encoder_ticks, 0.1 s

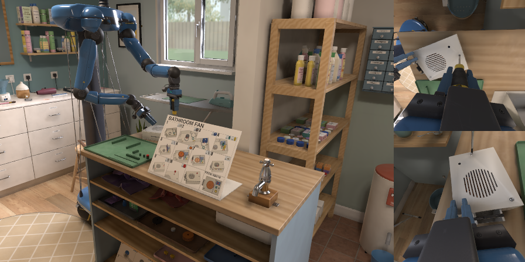R joints -40 -23 107 -41 -52 59, 405 -93 74, 76 -4 -65, -5 -100 0, 14. L joints -37 53 41 0 -94 94, 580 -167 206, 0 0 -100, 83 -55 0, 33. Torso joints 833. Base. Camera 1184 -1917 639, -24 92 -30, 97 26 2
1595,1784,3271,1586,1459,2721,14,1622,2646,2515,2047,983,3115,33,833,0,0,2048

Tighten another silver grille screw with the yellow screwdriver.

1600,1786,3266,1590,1461,2718,14,1625,2648,2511,2052,987,3413,0,832,0,0,2048
